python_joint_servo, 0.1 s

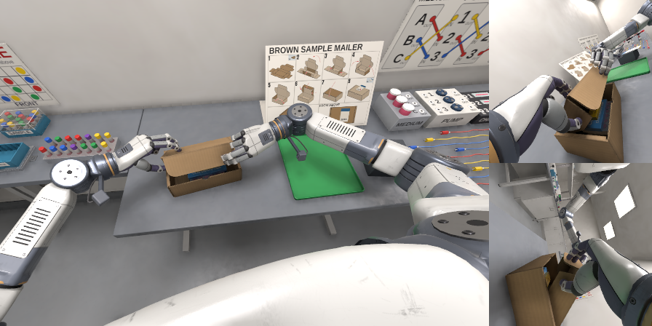R joints 36 50 -51 94 138 -61 -132, 485 -105 121, 34 73 -59, -60 65 46, 46, tips 15 16 124, 23 76 125, 6 77 125, -10 42 59, -21 41 54. L joints 26 39 -36 99 109 -42 -56, 528 68 129, 13 -65 -75, -36 68 -65, 54, tips 15 -13 124, 24 -81 126, 7 -82 126, -10 -40 66, -21 -39 60. Torso joints 712. Base. Head -19 55. Camera 119 -23 613, 55 -18 -82, -32 -95 0
right.servo_j([0.633, 0.870, -0.898, 1.634, 2.413, -1.066, -2.300])
right.gripper.move(0.046)
right.move_thumb(0.015, 0.016, 0.124)
right.move_index(0.023, 0.076, 0.125)
right.move_middle(0.006, 0.077, 0.125)
right.move_ring(-0.010, 0.042, 0.059)
right.move_little(-0.021, 0.041, 0.054)
left.servo_j([0.458, 0.689, -0.624, 1.724, 1.906, -0.738, -0.976])
left.gripper.move(0.054)
left.move_thumb(0.015, -0.013, 0.124)
left.move_index(0.024, -0.081, 0.126)
left.move_middle(0.007, -0.082, 0.126)
left.move_ring(-0.010, -0.040, 0.066)
left.move_little(-0.021, -0.039, 0.060)
torso.move(0.712)
base.move(0.000, 0.000, 0.000)
head.move(-0.323, 0.957)

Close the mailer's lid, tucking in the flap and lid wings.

right.servo_j([0.526, 0.899, -0.847, 1.695, 2.471, -0.940, -2.303])
right.gripper.move(0.051)
right.move_thumb(0.015, 0.014, 0.124)
right.move_index(0.024, 0.080, 0.125)
right.move_middle(0.006, 0.081, 0.125)
right.move_ring(-0.010, 0.042, 0.061)
right.move_little(-0.021, 0.041, 0.055)
left.servo_j([0.445, 0.653, -0.587, 1.665, 1.980, -0.824, -1.114])
left.gripper.move(0.060)
left.move_thumb(0.015, -0.009, 0.124)
left.move_index(0.024, -0.084, 0.126)
left.move_middle(0.007, -0.085, 0.126)
